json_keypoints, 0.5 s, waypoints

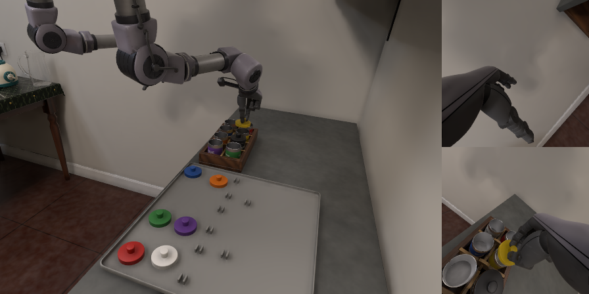R 487 -185 122, 0 0 -100, 87 50 0, 8, tips 15 34 124, 21 58 125, 5 56 125, -12 42 56, -28 40 51. L 454 349 131, 1 45 -89, -96 -25 -14, 96, tips 15 12 123, 26 -105 124, 5 -106 125, -16 -106 122, -40 -102 103. Base. Camera -246 -785 503, 64 61 -47, 71 -70 5
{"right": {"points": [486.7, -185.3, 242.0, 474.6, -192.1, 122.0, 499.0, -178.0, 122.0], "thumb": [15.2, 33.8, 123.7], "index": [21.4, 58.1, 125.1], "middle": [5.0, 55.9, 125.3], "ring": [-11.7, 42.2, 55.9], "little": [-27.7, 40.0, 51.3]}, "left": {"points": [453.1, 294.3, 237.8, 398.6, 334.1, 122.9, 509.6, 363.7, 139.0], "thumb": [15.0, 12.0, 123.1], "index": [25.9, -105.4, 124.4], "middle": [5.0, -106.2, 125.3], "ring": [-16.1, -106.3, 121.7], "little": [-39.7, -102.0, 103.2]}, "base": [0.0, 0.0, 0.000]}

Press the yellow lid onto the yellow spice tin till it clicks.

{"right": {"points": [487.5, -186.7, 214.8, 479.0, -191.3, 94.7, 496.3, -181.3, 94.8], "thumb": [18.1, 58.7, 113.4], "index": [20.4, 44.4, 119.3], "middle": [5.0, 43.3, 119.1], "ring": [-11.6, 42.2, 55.8], "little": [-27.5, 40.1, 51.2]}, "left": {"points": [453.4, 294.6, 237.8, 398.9, 334.4, 122.9, 509.9, 364.0, 139.0]}, "base": [-0.1, 0.0, 0.000]}
